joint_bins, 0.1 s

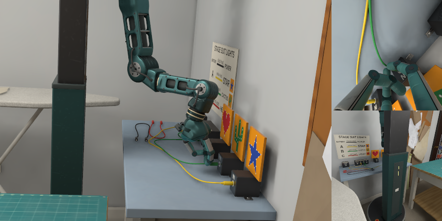R joints 46 6 83 -12 -103 -44, 335 -239 35, 37 -2 -93, 93 -5 38, 15, tips 0 29 104, 8 5 149, -8 5 148. Torso joints 812. Base. Camera -56 -1554 491, 18 96 -21, 98 -17 7

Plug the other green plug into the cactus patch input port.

126 130 125 128 128 130 24 128 128 128 128 128 128 128 128 128 128 128 128 128
